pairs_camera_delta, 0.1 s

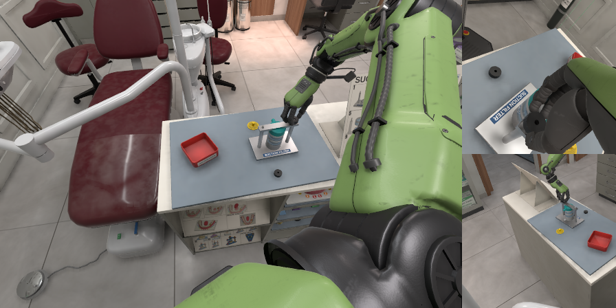R 222 -123 703, 7 56 82, -85 46 -25, 25, tips 13 26 124, 25 65 125, 6 66 125, -10 43 55. Base. Camera 651, 0 -59 -81

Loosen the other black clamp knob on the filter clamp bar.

position x=+0 y=+0 z=-2 rotation rx=-2.0 ry=+10.2 rz=+12.4 grip=+8 thumb thumb_x=+1 thumb_y=-5 thumb_z=+0 index index_x=+0 index_y=+5 index_z=+0 middle middle_x=+0 middle_y=+5 middle_z=+0 ring ring_x=+0 ring_y=-2 ring_z=+4 | base forward=+0 left=+0 turn_left=+0.0
